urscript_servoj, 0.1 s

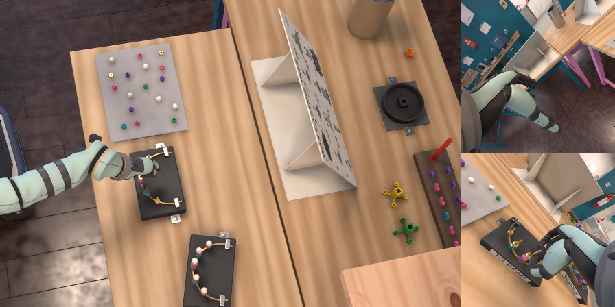R joints 53 110 -46 100 107 -53 38, 521 -503 87, 0 0 -100, 99 -13 0, 12, tips 14 22 90, 14 56 92, 5 37 62. L joints 109 75 -45 104 131 -128 99, 513 225 315, 0 0 -100, -100 0 0, 81, tips 13 10 103, 18 -89 104, 3 -90 105. Torso joints 161. Base. Camera 340 -1145 1874, 21 32 -92, 93 -34 9
servoj([0.9171, 1.9208, -0.8022, 1.7476, 1.8698, -0.9219, 0.6650]) # right
rq_move(218) # right
set_thumb([0.014, 0.022, 0.090]) # right
set_index([0.014, 0.056, 0.092]) # right
set_middle([0.005, 0.037, 0.062]) # right
servoj([1.8962, 1.3137, -0.7874, 1.8156, 2.2908, -2.2340, 1.7192]) # left
rq_move(0) # left
set_thumb([0.013, 0.010, 0.103]) # left
set_index([0.018, -0.089, 0.104]) # left
set_middle([0.003, -0.090, 0.105]) # left
set_torso([0.161])
set_base([0.000, 0.000, 0.0000])

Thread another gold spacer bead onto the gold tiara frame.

servoj([0.9574, 1.9262, -0.7603, 1.7591, 1.9126, -1.0159, 0.6964]) # right
set_middle([0.005, 0.037, 0.061]) # right
